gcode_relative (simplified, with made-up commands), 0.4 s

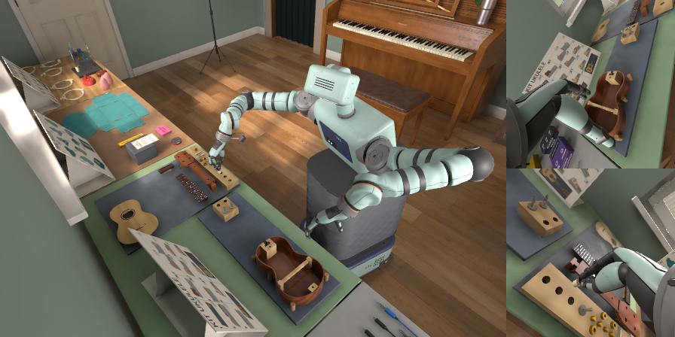R 607 -203 104, 0 0 -100, 97 24 0, 0, tips 12 34 104, 20 43 106, 5 45 105. L 471 360 200, 0 1 -100, -94 34 0, 81, tips 13 10 103, 18 -89 104, 3 -90 105. Base. Camera 885 831 1003, -29 -69 -66, -90 44 -7

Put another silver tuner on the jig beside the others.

T1 G91 G1 X34.9 Y78.6 Z2.1
T2 G91 G1 X0.3 Y0.4 Z-0.3
